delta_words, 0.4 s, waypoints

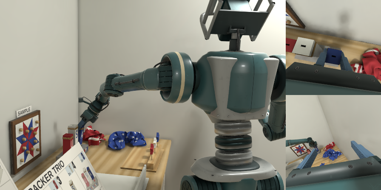R 359 216 1661, -91 7 41, 42 10 90, 110. L -326 451 1549, -61 80 1, 15 10 98, 38. Base. Camera 582, 1 17 99, 100 -3 0

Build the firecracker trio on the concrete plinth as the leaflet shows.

R right 0 L down 10 tipaway 0 close 9 B500500500
